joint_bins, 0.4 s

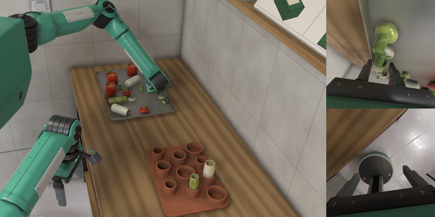R joints 72 45 -80 134 -102 96 -93, 396 -150 1040, 0 0 -100, 0 -100 0, 110. L joints 82 67 -124 85 -131 79 -21, 487 693 878, -12 73 -67, -89 -39 -26, 42. Torso joints 743. Base. Camera 767 -844 1854, -13 81 -57, 98 19 5

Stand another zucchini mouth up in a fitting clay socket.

128 128 128 128 128 128 128 255 128 128 128 128 128 128 128 56 128 128 128 128
